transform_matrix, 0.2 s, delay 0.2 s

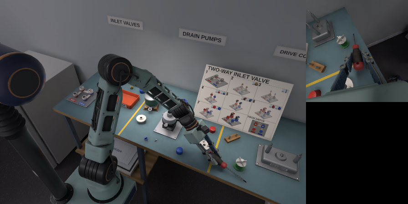R 350 -373 54, -12 -71 -70, -98 18 -1, 31. Base. Camera -224 -368 868, 65 35 -68, 45 -89 -2
matrix: -0.129 -0.984 -0.122 0.350 -0.685 0.177 -0.707 -0.373 0.717 -0.008 -0.697 0.054; gripper: 0.031
base: 0.000 0.000 0.000

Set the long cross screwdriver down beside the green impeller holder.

matrix: -0.131 -0.984 -0.122 0.350 -0.694 0.179 -0.697 -0.368 0.707 -0.007 -0.707 0.026; gripper: 0.000
